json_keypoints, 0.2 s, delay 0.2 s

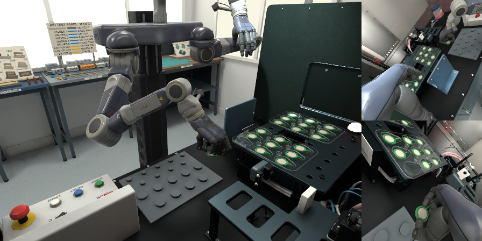R 526 -129 909, 0 0 -100, 90 43 0, 16, tips 17 24 107, 17 68 108, 7 43 66, -9 40 59, -21 39 54. L 311 211 1175, 0 0 -100, -89 47 0, 96, tips 15 12 123, 21 -106 124, 4 -106 125, -13 -107 122, -28 -104 102. Base. Camera 937 -563 1323, -72 54 -44, 60 80 0
{"right": {"points": [525.7, -129.3, 1029.2, 509.2, -137.2, 909.2, 541.9, -121.6, 909.2], "thumb": [16.9, 24.5, 107.0], "index": [17.2, 67.9, 107.9], "middle": [6.5, 43.4, 66.4], "ring": [-9.5, 40.2, 59.1], "little": [-20.9, 38.9, 53.7]}, "left": {"points": [310.6, 210.5, 1294.8, 259.2, 238.1, 1174.9, 361.9, 184.1, 1174.6], "thumb": [15.0, 12.0, 123.1], "index": [21.1, -105.7, 124.2], "middle": [4.0, -106.2, 125.3], "ring": [-12.5, -106.9, 121.5], "little": [-28.1, -104.4, 102.2]}, "base": [0.0, 0.0, 0.000]}

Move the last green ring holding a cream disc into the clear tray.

{"right": {"points": [549.2, -66.5, 1084.8, 539.0, -70.9, 964.8, 558.5, -62.1, 964.7], "thumb": [17.1, 31.5, 104.6], "index": [18.2, 61.1, 105.4], "middle": [6.5, 44.4, 62.7], "ring": [-10.4, 42.0, 56.5], "little": [-20.8, 39.9, 52.1]}, "left": {"points": [310.3, 210.8, 1294.9, 258.9, 238.2, 1175.0, 361.6, 184.3, 1174.8]}, "base": [-0.1, -0.2, 0.000]}
